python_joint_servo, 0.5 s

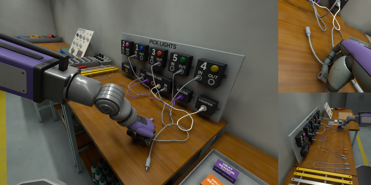R joints 45 74 32 20 -42 -25, 507 -367 -4, 2 10 -99, 87 -48 -3, 0, tips 19 41 102, 20 54 102, 7 32 73, -8 29 67, -17 31 59. Torso joints 693. Base. Camera 232 -633 390, 61 65 -46, 75 -66 6
arm.servo_j([0.781, 1.284, 0.032, 0.350, -0.735, -0.437])
arm.gripper.move(0.000)
arm.move_thumb(0.019, 0.041, 0.102)
arm.move_index(0.020, 0.054, 0.102)
arm.move_middle(0.007, 0.032, 0.073)
arm.move_ring(-0.008, 0.029, 0.067)
arm.move_little(-0.017, 0.031, 0.059)
torso.move(0.693)
base.move(0.000, 0.000, 0.000)

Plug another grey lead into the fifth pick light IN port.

arm.servo_j([0.773, 1.339, 0.031, 0.286, -0.775, -0.297])
arm.gripper.move(0.007)
arm.move_thumb(0.018, 0.029, 0.104)
arm.move_index(0.018, 0.066, 0.105)
arm.move_middle(0.006, 0.036, 0.086)
arm.move_ring(-0.008, 0.032, 0.078)
arm.move_little(-0.017, 0.032, 0.071)
